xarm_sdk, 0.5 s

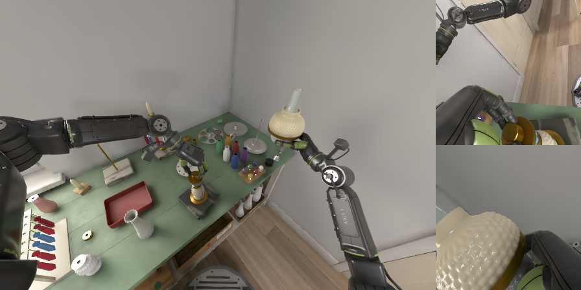R 563 -253 291, 56 82 -11, 83 -56 0, 72, tips 14 5 124, 23 92 125, 5 93 125, -10 43 56, -22 41 51. L 438 94 204, -1 0 -100, 20 98 0, 21, tips 14 -29 124, 24 -65 125, 6 -64 126, -10 -42 57, -22 -41 52. Base. Head 1 43. Camera 108 0 666, 73 1 -68, 1 -100 0
right.set_servo_cartesian([562.6, -252.6, 290.6, 179.9, -83.6, 56.0])
right.set_gripper_position(637)
right.move_thumb(13.7, 5.3, 124.2)
right.move_index(22.5, 91.7, 125.4)
right.move_middle(5.0, 92.8, 125.4)
right.move_ring(-10.0, 42.9, 56.2)
right.move_little(-22.1, 41.5, 50.8)
left.set_servo_cartesian([437.5, 93.7, 204.1, 179.9, -0.6, 168.3])
left.set_gripper_position(184)
left.move_thumb(14.5, -28.8, 124.1)
left.move_index(23.7, -64.7, 124.9)
left.move_middle(5.5, -64.5, 125.9)
left.move_ring(-10.0, -41.6, 56.8)
left.move_little(-21.9, -41.5, 51.7)
base.move(0.0, 0.0, 0.0)
head.move(0.7, 42.9)

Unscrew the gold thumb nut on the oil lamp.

right.set_servo_cartesian([562.2, -252.7, 293.2, 178.6, -83.6, 57.2])
right.set_gripper_position(501)
right.move_thumb(18.9, 61.4, 107.3)
right.move_index(20.0, 61.9, 122.4)
right.move_middle(6.2, 61.7, 119.3)
right.move_ring(-10.6, 42.1, 56.6)
right.move_little(-21.8, 41.5, 50.8)
left.set_servo_cartesian([437.6, 93.2, 205.1, 180.1, -0.5, 203.2])
left.set_gripper_position(55)
left.move_thumb(16.0, -42.5, 120.5)
left.move_index(22.7, -58.3, 123.0)
left.move_middle(5.5, -55.9, 122.9)
left.move_ring(-10.6, -42.1, 56.4)
left.move_little(-21.6, -41.5, 51.6)
base.move(0.0, 0.1, 0.0)
head.move(0.6, 42.9)
